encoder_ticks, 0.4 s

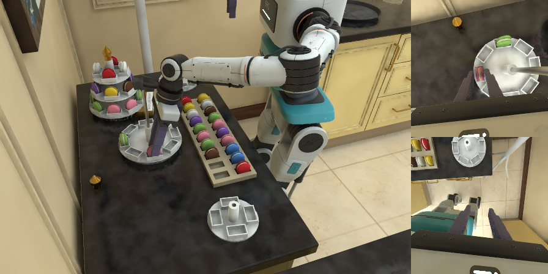R joints 134 52 -88 134 -45 97 -95, 240 -179 249, 0 0 -100, 0 -100 0, 50. L joints 108 61 -116 96 -96 67 45, 551 382 63, 31 6 -95, 17 -99 -1, 31. Torso joints 391. Base. Camera 472 1120 707, -7 -76 -64, -99 10 -1
3568,2642,1044,3570,1531,3147,964,50,3280,2745,731,3136,960,2807,2565,31,391,0,0,2048

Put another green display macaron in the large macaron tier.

3569,2640,1044,3570,1532,3146,966,50,3350,2782,727,3268,953,2872,2659,31,392,0,0,2048
